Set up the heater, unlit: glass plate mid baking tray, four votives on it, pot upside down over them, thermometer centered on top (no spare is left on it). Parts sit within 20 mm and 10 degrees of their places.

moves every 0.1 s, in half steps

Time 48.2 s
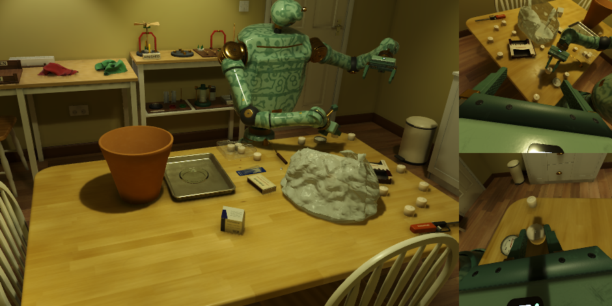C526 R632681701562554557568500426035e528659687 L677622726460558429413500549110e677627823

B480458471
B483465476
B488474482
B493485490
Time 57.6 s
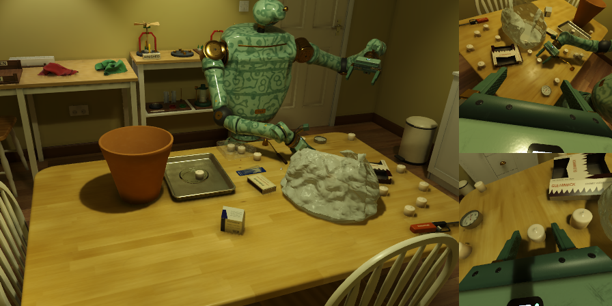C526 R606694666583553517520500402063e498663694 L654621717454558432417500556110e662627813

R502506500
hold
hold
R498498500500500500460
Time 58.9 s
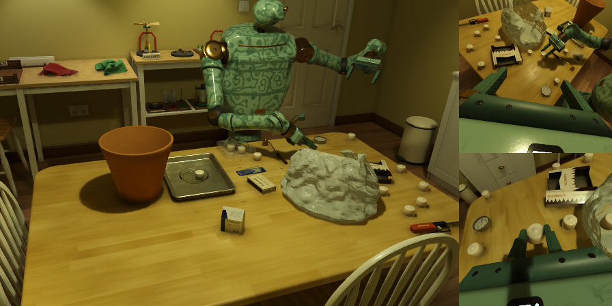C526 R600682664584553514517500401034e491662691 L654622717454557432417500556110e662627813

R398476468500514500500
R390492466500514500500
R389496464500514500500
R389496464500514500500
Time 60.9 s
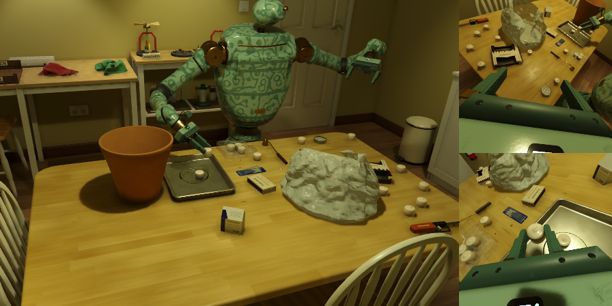C526 R481675625578553467461500408034e422646714 L654621717454557432417500556110e662627813

R427528471500512500500
R462544481
R490554490
R501554496500502502500
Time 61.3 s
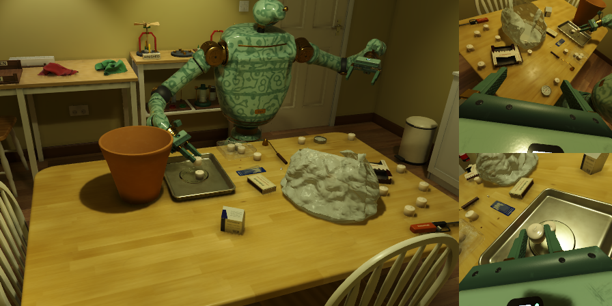C526 R474683622577553464457500410034e424647713 L654621717454558432417500556110e662627813

R502550500
R500538500
R500526502
R500518500
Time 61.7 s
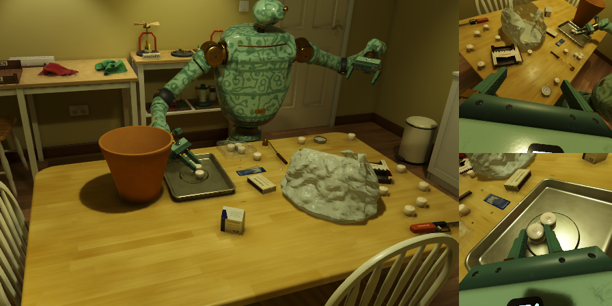C526 R475692622576553463456500410034e426650713 L654621717454558432417500556110e662627813

R500512500
R500506500
hold
hold
R500504502
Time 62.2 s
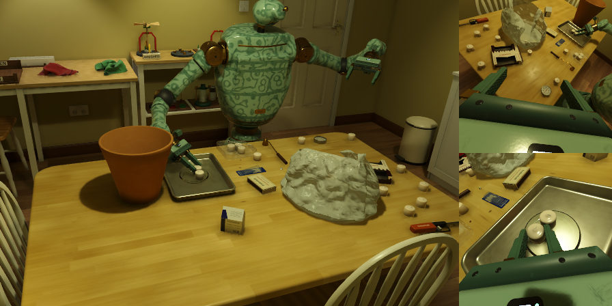C526 R475694622576553463456500410034e427651713 L654621717454558432417500556110e662627813

R500506502
hold
R500506502500500500510
hold
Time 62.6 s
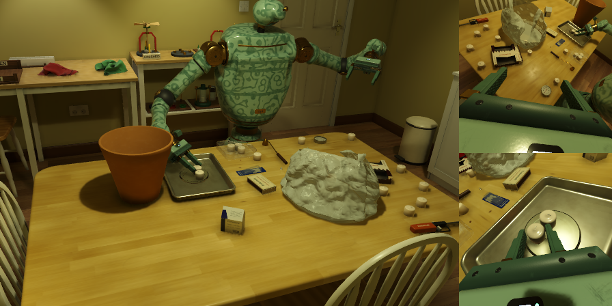C526 R475695622577553463456500410044e427651713 L654622717454558432417500556110e662627813

hold
hold
R500494500
R500474500
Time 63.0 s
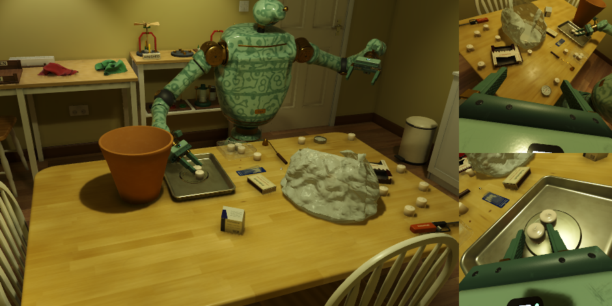C526 R475694622576553463456500410044e427652713 L654621717454558432417500556110e662627813

R494452501500500500518
R472440505500506500500e475478517
R446442506500514500500
R416464510500522500500
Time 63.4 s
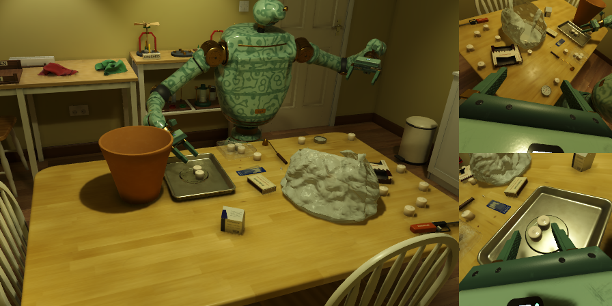C526 R467682623573553458450500413062e422647717 L654621717454557432417500556110e662627813

R394484512500528500500
R385496515502532500500
R383496516500532500500
R381496514500532500500e492500544
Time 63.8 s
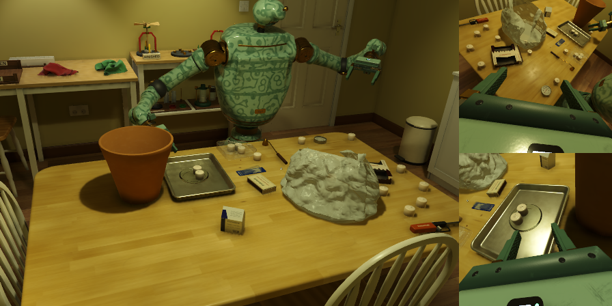C526 R443681626562553442432500427062e417644728 L654621717454557432417500556110e662627813

R381498514500532502500
R383500514502532502500
R385500513500530500500
R401514506500526500500
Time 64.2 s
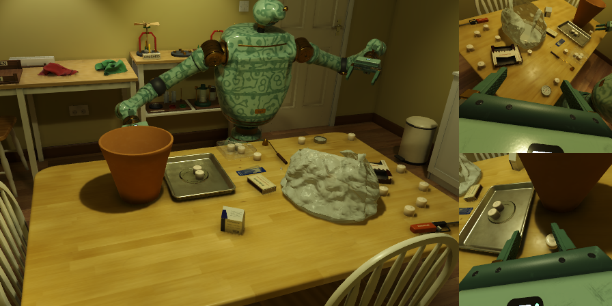C526 R418681629548554431418500443062e416643734 L654621717454557432417500556110e662627813

R427532499500522500500
R462540491500514500500
R490536490
R500520492
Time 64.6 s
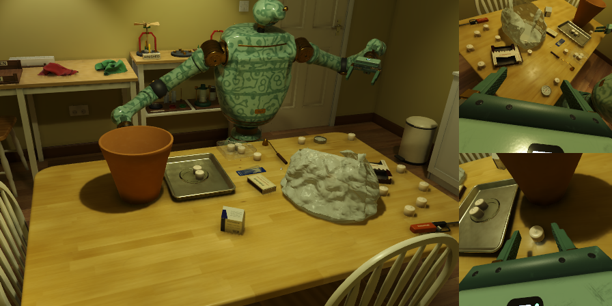C526 R412688627542554427413500450062e417645732 L654621717454558432417500556110e662627813

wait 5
R502500500
hold
hold
R500500502
hold
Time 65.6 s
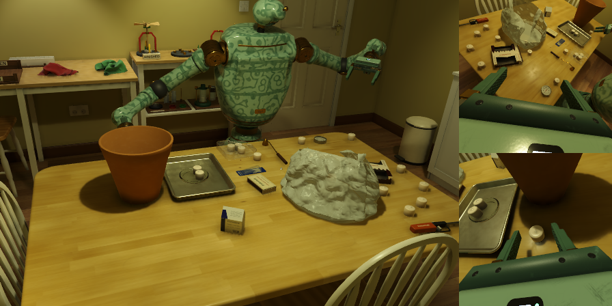C526 R412688627542554427413500450062e418646732 L654621717454558432417500556110e662627813

R500502500
R505514493
R510528486
R512530486
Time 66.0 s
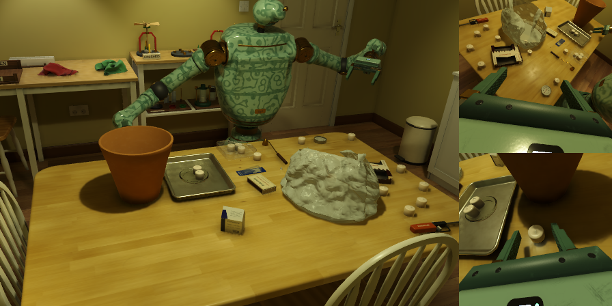C526 R413692625542554427413500450062e419647730 L654621717454558432417500556110e662627813

R508526490
R505518495
R502514498
R502508498
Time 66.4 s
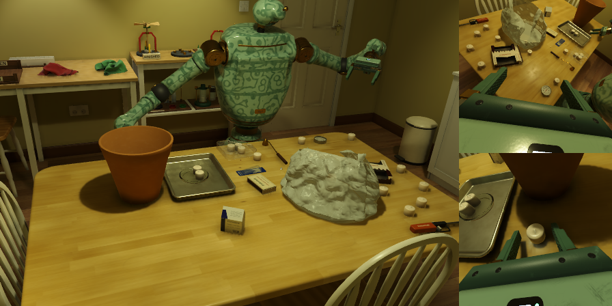C526 R414696623542554427413500450062e421649727 L654621717454558432417500556110e662627813

hold
hold
R498498502500502500460
R500498500500502500460
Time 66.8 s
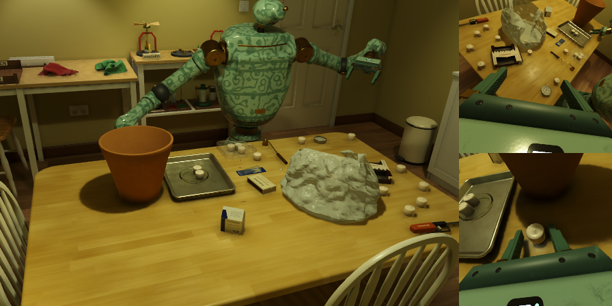C526 R414696623542554427413500451037e421649727 L654621717454558432417500556110e662627813

R500500500500500500460
R500500500500498500490
R500496500500500500490
R500478500500500500490
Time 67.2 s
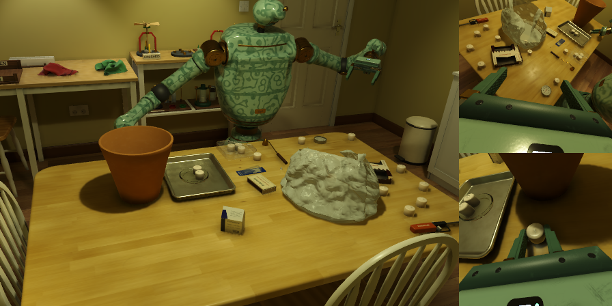C526 R414696623542554427413500450034e421649727 L654621717454558432417500556110e662627813

R504454499
R522432496500496500500e482480514
R543424490500492500500e485480507
R572444482500486500500
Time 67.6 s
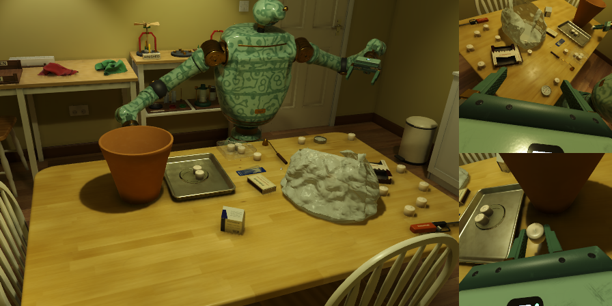C526 R420682622544554429415500447034e418645730 L654621717454558432417500556110e662627813

R593470474500480500500
R603486473500480500500
R605488472500480500500
R607486474500478498500
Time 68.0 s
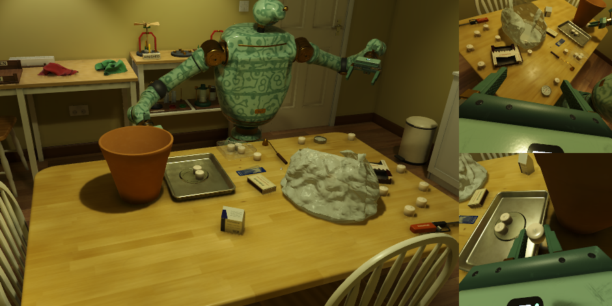C526 R442679616554555436424500435034e418644724 L654621717454558432417500556110e662627813

R605488472500478498500
R601490473500480500500e519506452
R595496474498482500500
R577516477498486500500
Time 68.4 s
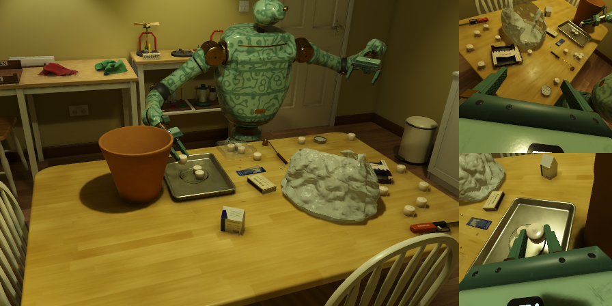C526 R463678610563554444434500425034e422645714 L654622717454558432417500556110e662627813

R554536482500490500500
R526546489
R509548496
R502546500
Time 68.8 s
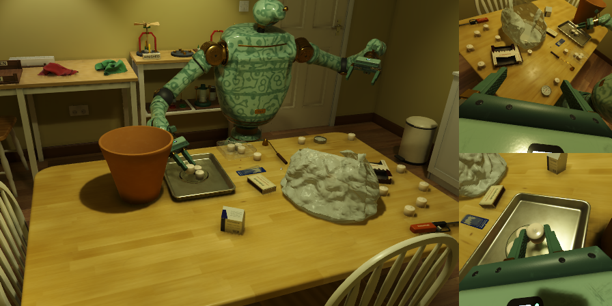C526 R469688608565554446436500423034e427649709 L654621717454558432417500556110e662627813

R500544500
R498534500
R500522502
R500514500
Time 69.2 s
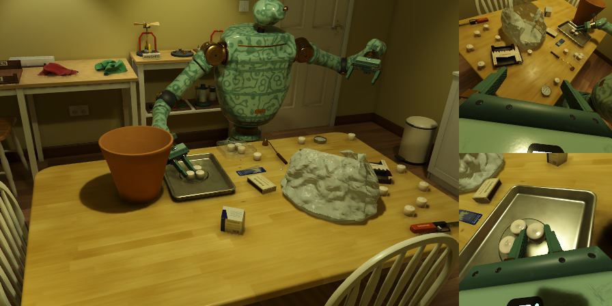C526 R469694608565554446436500423034e430652709 L654621717454558432417500556110e662627813

R500510500
R498506500
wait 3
R500500500500500500500
hold
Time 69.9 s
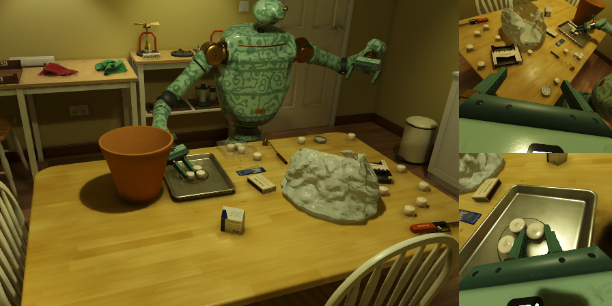C526 R469695608565554446436500423034e431652709 L654622717454558432417500556110e662627813

hold
hold
R498500500500500500510
hold
hold
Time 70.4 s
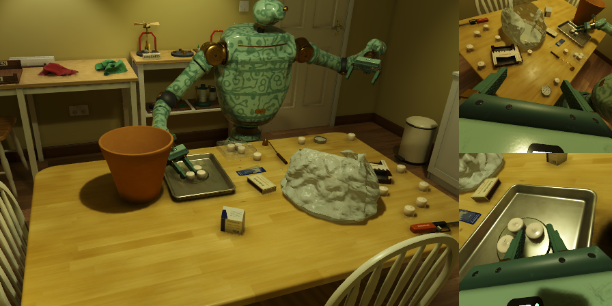C526 R468695608565554446436500423044e431652709 L654621717454558432417500556110e662627813

hold
R502490502
R502470502
R505452507500498502518
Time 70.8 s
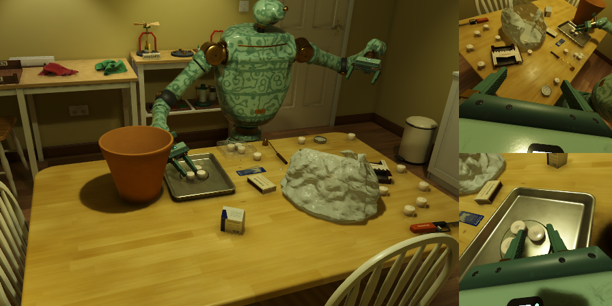C526 R469692608565554446436500423044e429651709 L654621717454558432417500556110e662627813

R522440522501488504500
R545446543501478504500
R566464559501470506500
R576482571503464507500
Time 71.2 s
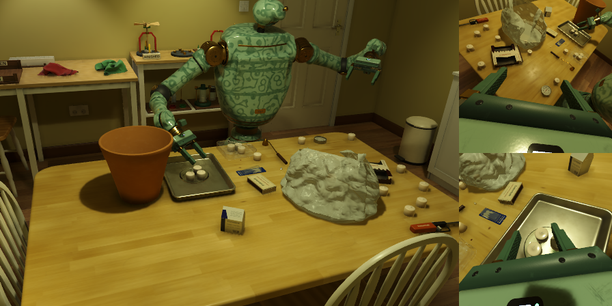C526 R479682618570557458450498414062e424645711 L654621717454558432417500556110e662627813

R581490576503462507500
R582490578501460508500e497492494
R584492580501460508500
R586492580503460506500
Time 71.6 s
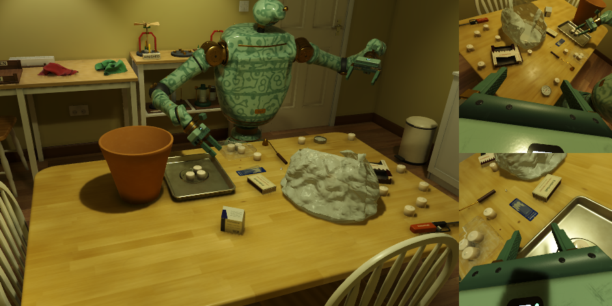C526 R497680634576562480476498403062e422643710 L654621717454558432417500556110e662627813

R588492579503462506500
R588494577503462504500
R590494577503462504500
R590494577502464502500e535522471
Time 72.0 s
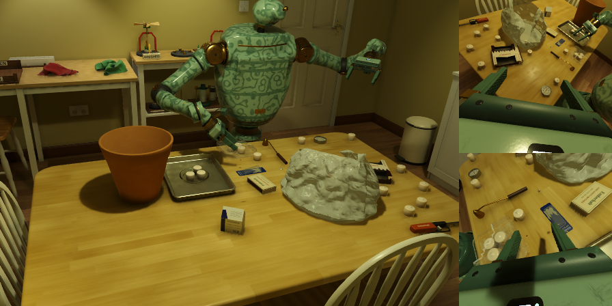C526 R516678650576565502503499400062e425643705 L654621717454558432417500556110e662627813

R589496575502466502500e542528472
R591498573502468500500
R593498572502470498500
R593500572504470497500
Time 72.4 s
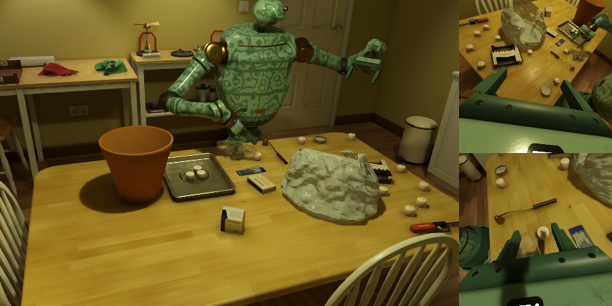C526 R535678666574564520526500403062e435649699 L654621717454558432417500556110e662627813

R591502571504472497500
R592502568501472496500
R592500566501472494500e579534479
R592500566503474495500
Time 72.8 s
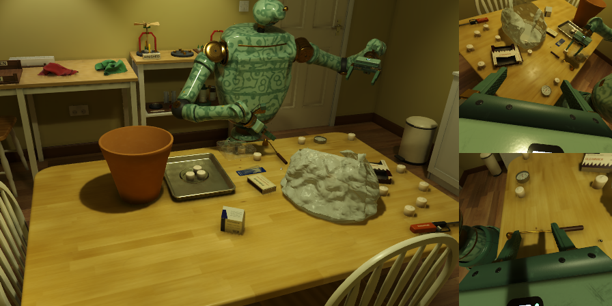C526 R555679680570562536545501411062e450656693 L654621717454558432417500556110e662627813

R592502566503474495500
R590502567503474495500
R590502569503474495500
R590502567503474495500
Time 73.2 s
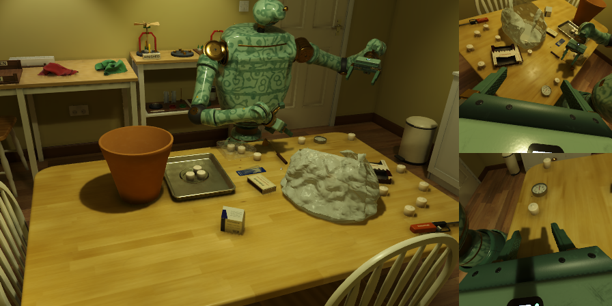C526 R574679695563559551562501422062e469660689 L654621717454558432417500556110e662627813

R589504565501474494500e600510500
R583510562501478496500
R567524553502484498500
R546534538502490498500
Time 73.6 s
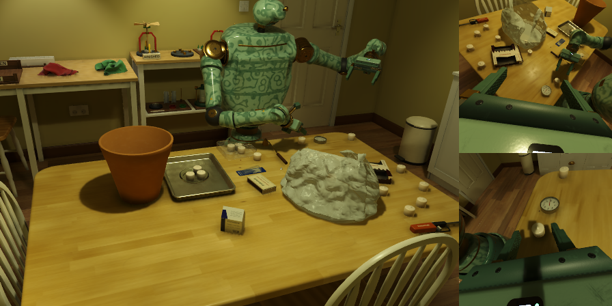C526 R591683707556557561573500432062e488661689 L654622717454558432417500556110e662627813

R527536523
R513528514
hold
hold
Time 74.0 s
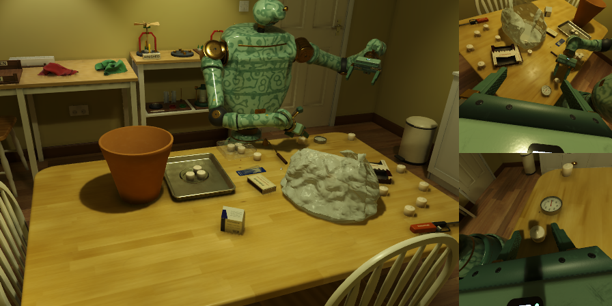C526 R593688710556556561574500433062e492663692 L654621717454558432417500556110e662627813

R498500498
hold
hold
R505514507
R510528512
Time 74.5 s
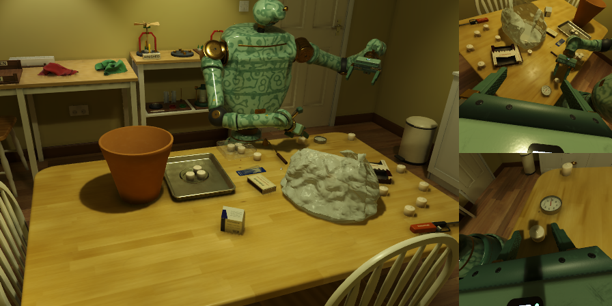C526 R593688709556556561574500433062e492663692 L654621717454558432417500556110e662627813

R511532514
R508524511
R505518507
R503514504
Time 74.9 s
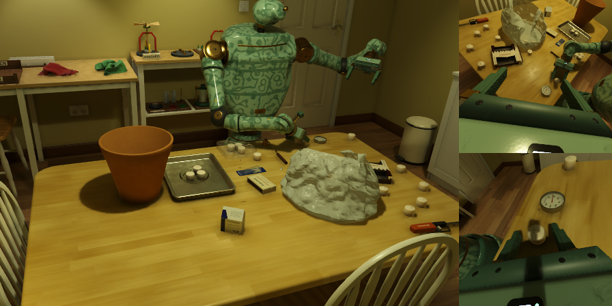C526 R596695712556556561574500433062e494665695 L654621717454558432417500556110e662627813

hold
hold
R500498500500500500460
R500500500500500500460
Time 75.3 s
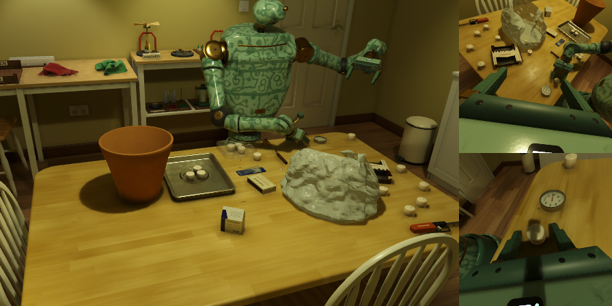C526 R596696712556556561574500433062e494665695 L654621717454558432417500556110e662627813

R500500500500500500460
R500500500500500500490
R498496500500500500490
R498474500500500500490
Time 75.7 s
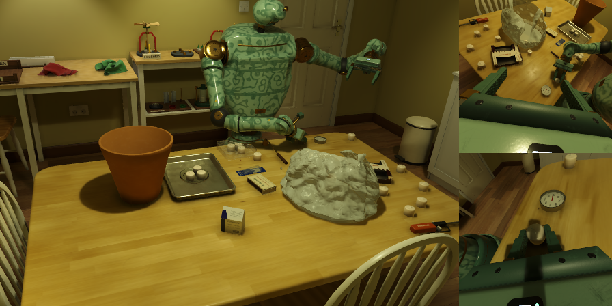C526 R596695712556556561574500433034e494665695 L654622717454558432417500556110e662627813

R496450499e496494491
R479432486500506500500
R456430470500512500500
R432450452500518498500
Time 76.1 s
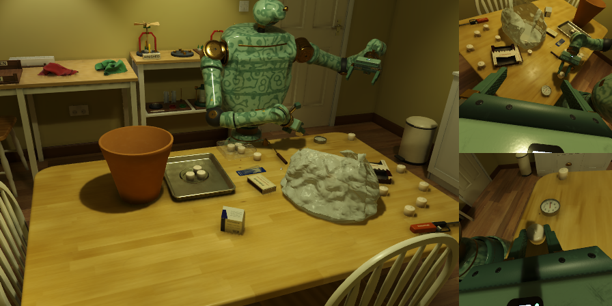C526 R589681708559557557569500428034e489663692 L654621717454557432417500556110e662627813

R416478441500524500500
R409494436502526500500e396502511
R407496436502526500500e400500519
R407496436500526500500e402492520
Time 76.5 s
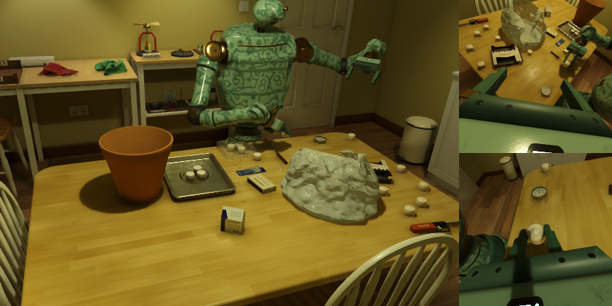C526 R570680694570556545554500416034e468663693 L654622717454557432417500556110e662627813

R406496434500526500500e404484522
R406496434500524500500e411480525
R406496434500524500500
R409496436500526500500
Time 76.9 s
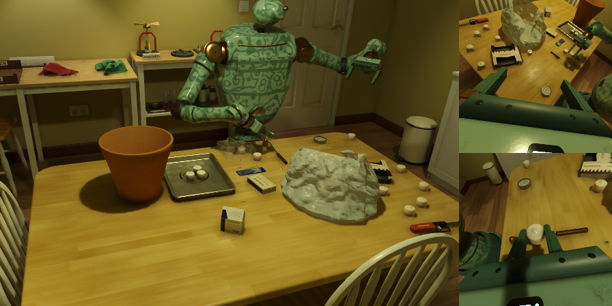C526 R550679680577556531538500407034e448659698 L654621717454557432417500556110e662627813

R406496434500526500500
R406496434500526500500
R406496434500526500500
R406496434500526500500e445470533
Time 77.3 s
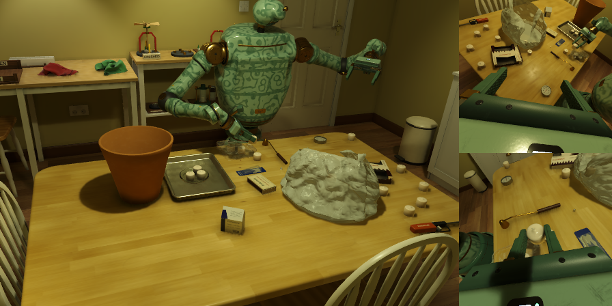C526 R533678668581556518521500402034e433651704 L654621717454557432417500556110e662627813

R406494434500526500500e453472531
R406496434500526500500e458472528
R406496434500526500500e464472525
R406496434500526500500
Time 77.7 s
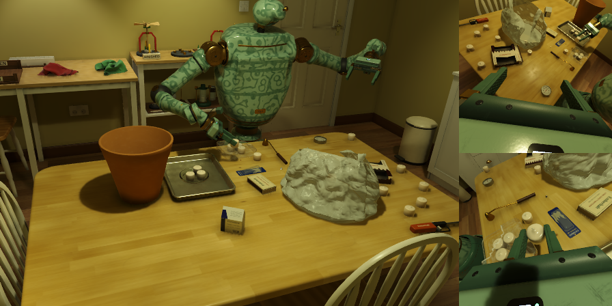C526 R513677653583556502502500400034e424645710 L654621717454557432417500556110e662627813

R406494434500526500500
R406496434500526500500
R404496433500528500500
R404496433500528500500
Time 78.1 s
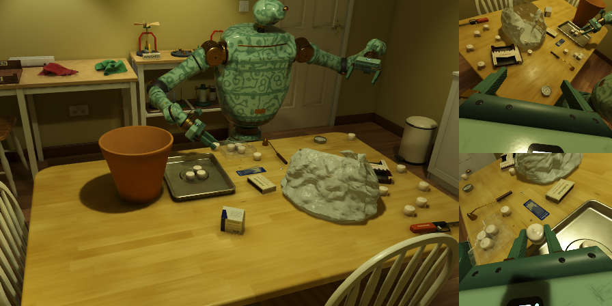C526 R490676637582556484480500402034e419640713 L654621717454557432417500556110e662627813

R404494434500526502500e494492501
R404496434500526502500e497494496
R409500436500526500500
R424514441500524500500
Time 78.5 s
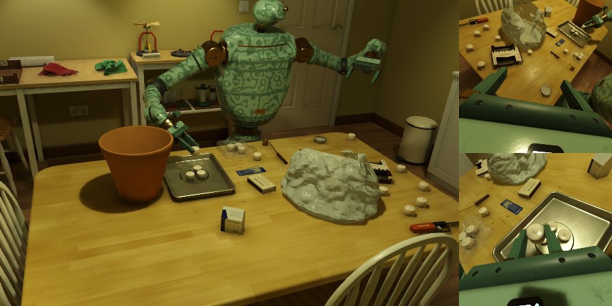C526 R470675624577556469463500407034e418638713 L654621717454558432417500556110e662627813

R444532451500518500500
R472548471500510500500
R493554487
R504554497500502502500
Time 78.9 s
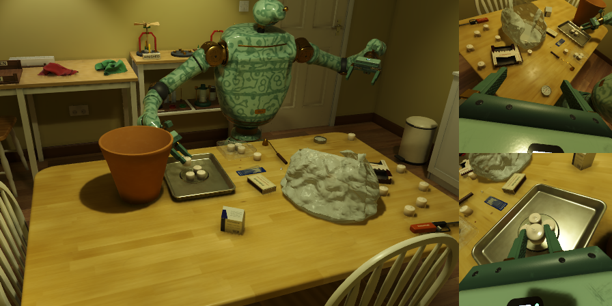C526 R465685618575556465457500410034e421642709 L654621717454558432417500556110e662627813

R504548501
R502538502
R500528500
R500518500
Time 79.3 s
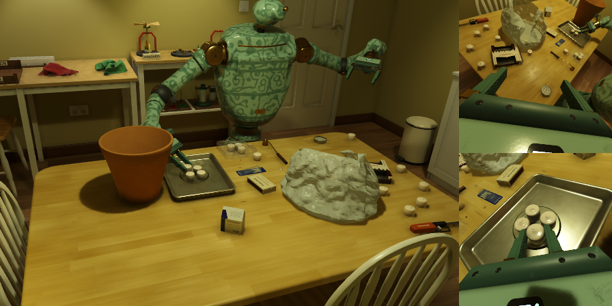C526 R465693618574556464457500410034e424645709 L654621717454558432417500556110e662627813

R500512500
hold
hold
R498500502
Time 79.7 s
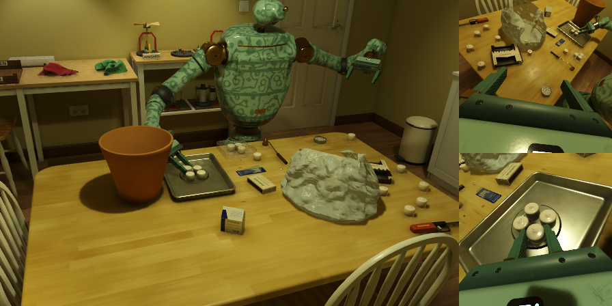C526 R465694618574556464457500410034e425646708 L654621717454558432417500556110e662627813

hold
hold
R500502500
R500504500
R500504500
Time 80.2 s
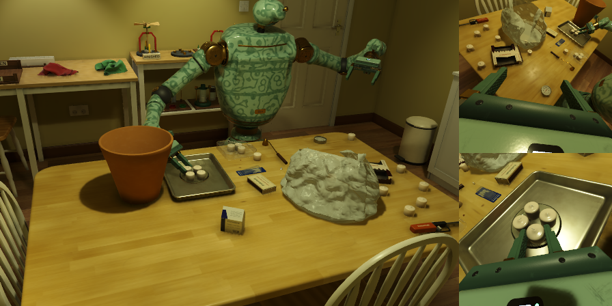C526 R465694618574556464457500410034e425646708 L654621717454558432417500556110e662627813

R500502500500500500510
hold
R500494502
R500474502
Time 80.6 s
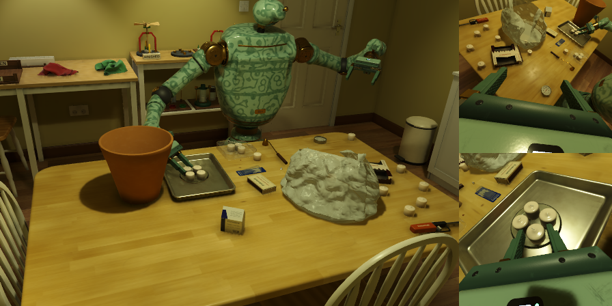C526 R465695618574556464457500410044e425646708 L654621717454558432417500556110e662627813

R500450502
R509428506500498500500
R521414516500494500500e474470513
R540408529498490500500
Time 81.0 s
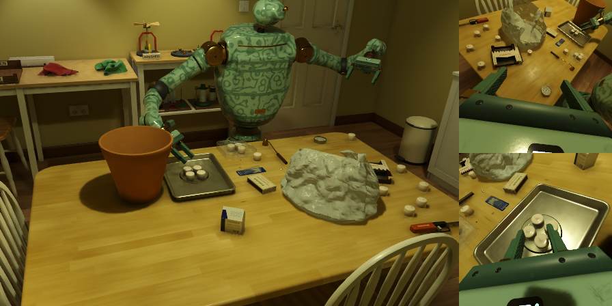C526 R467683619575557465457500410044e420640710 L654621717454558432417500556110e662627813

R554410539500486500500
R561412544500484498500
R561412545500484498500
R561412545500482500500
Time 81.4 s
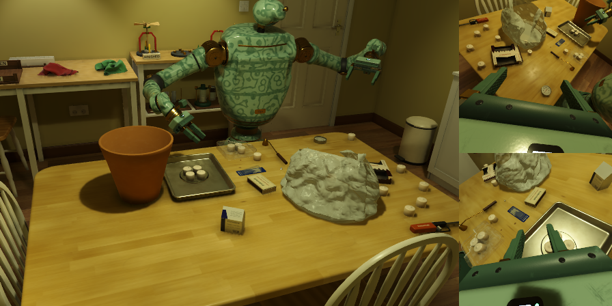C526 R479662628578557473467499405044e415633712 L654621717454558432417500556110e662627813

R559412546502482500500
R559412544500484500500
R559412544500484500500
R559412546500484498500
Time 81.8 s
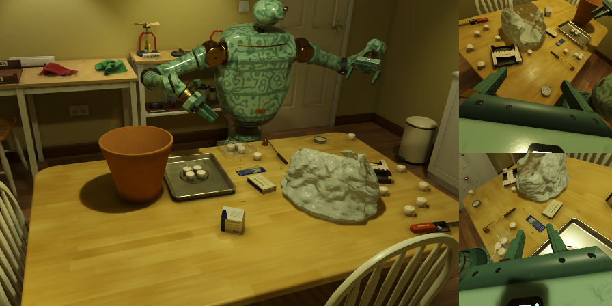C526 R492643638580558482479500402044e413625709 L654621717454558432417500556110e662627813

R559414544500484498500e501462473
R554420541500484500500e503458471
R547428536500486500500
R536444528500490498500
